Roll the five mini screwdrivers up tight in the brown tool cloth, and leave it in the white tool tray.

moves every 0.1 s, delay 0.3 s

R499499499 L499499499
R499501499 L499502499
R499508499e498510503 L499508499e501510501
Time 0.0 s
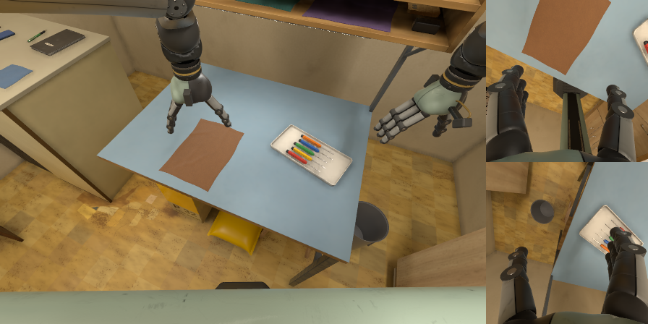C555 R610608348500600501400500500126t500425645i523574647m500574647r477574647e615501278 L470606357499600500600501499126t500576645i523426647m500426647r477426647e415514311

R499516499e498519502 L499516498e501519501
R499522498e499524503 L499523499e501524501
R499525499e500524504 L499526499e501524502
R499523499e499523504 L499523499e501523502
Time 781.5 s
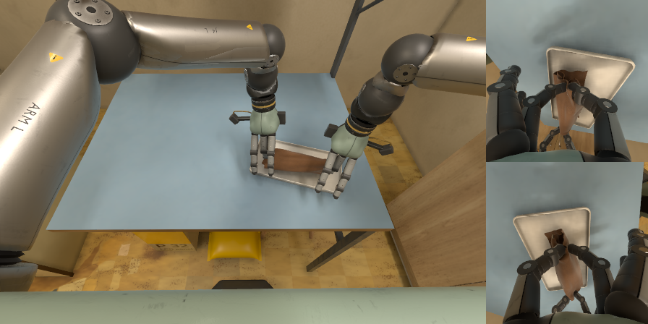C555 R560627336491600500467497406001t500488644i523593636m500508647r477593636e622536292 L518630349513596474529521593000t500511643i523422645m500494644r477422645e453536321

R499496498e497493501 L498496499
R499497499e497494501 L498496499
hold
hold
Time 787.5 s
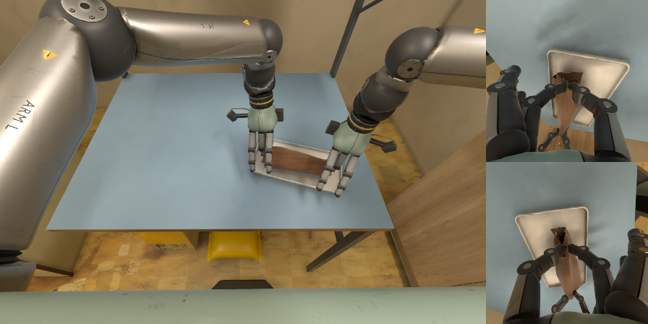C555 R560624336491600500467496406001t500488645i523593636m500507647r477593636e622531291 L517629350513596474529521593000t500511643i523422645m500494644r477422645e452535321

hold
hold
R499502499 L499502498
R499505499 L500505498
R500507499 L501506498
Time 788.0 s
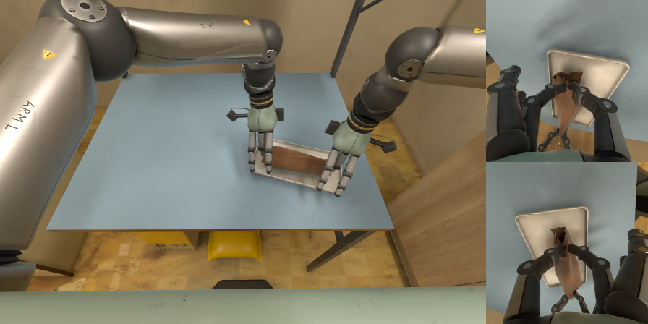C555 R560624336491600500467496406001t500488645i523593636m500507647r477593636e622531291 L517628350513596474529521593000t500511643i523422645m500494644r477422645e452535321

R500507499 L501505499
R500506499 L500505499
R499506499 L500505500
R499506500 L500504501
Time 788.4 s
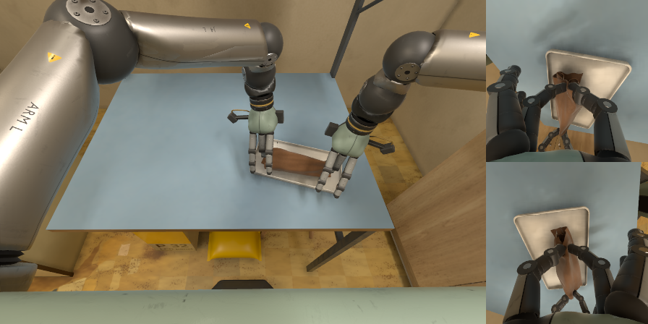C555 R560626336491600500467496406001t500488645i523593636m500507647r477593636e622532292 L517630350513596474529521593000t500511643i523422645m500494644r477422645e452536321

R500505501 L501503501
R500504503 L502503502
R501504504 L502502504
R501503505 L501501505
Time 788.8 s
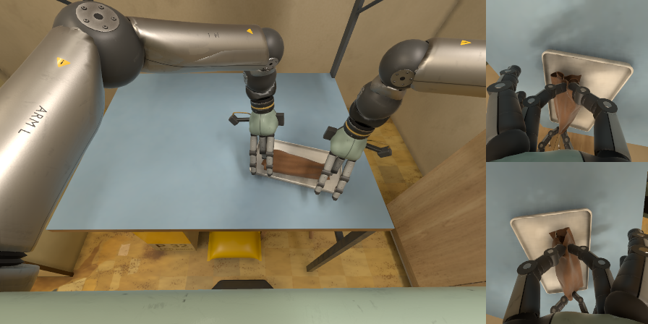C555 R560630336491600500467497406001t500488645i523593636m500507647r477593636e621534292 L518633350513596474529521593000t500511643i523422645m500494644r477422645e454538321

R501501505 L501500505
R501501506 L501500504
R501501506 L501500504
R501500506 L501500505
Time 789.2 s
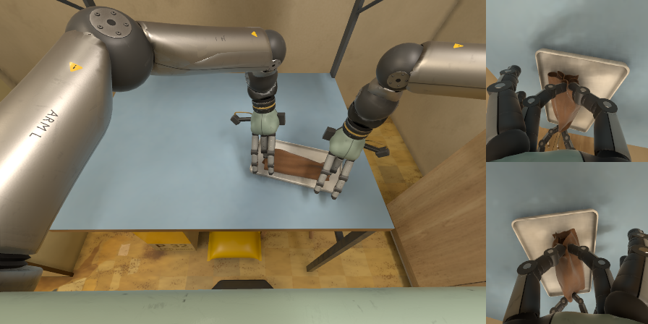C555 R561632338491600499467496406001t500488645i523593636m500507647r477593636e621535293 L519634352513596474529521593000t500511643i523422645m500494644r477422645e457539321

R501500505 L500499505
R501500503 L500499502
hold
hold
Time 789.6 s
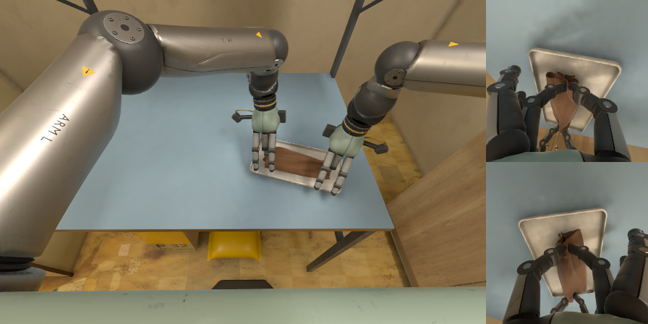C555 R562632341491600500467496406001t500488645i523593636m500507647r477593636e620535294 L520634355513596474529521593000t500511643i523422645m500494644r477422645e460540320

hold
hold
hold
L498500498
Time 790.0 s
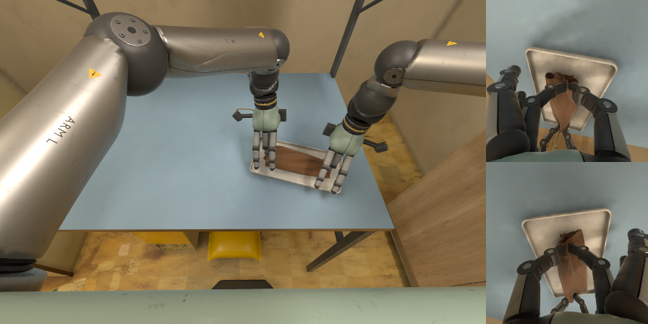C555 R562633342491600500467496406001t500488645i523593636m500507647r477593636e620535295 L520634356513596474529521593000t500511643i523422645m500494644r477422645e461540320

hold
hold
hold
R498500497
R498502496
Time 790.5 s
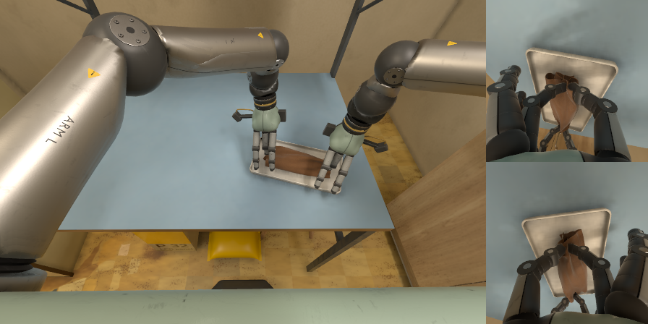C555 R562633342491600500467497406001t500488645i523593636m500507647r477593636e620535295 L520635355513596474529521593000t500511643i523422645m500494644r477422645e461540320

R498504496
R498504496
hold
hold
hold
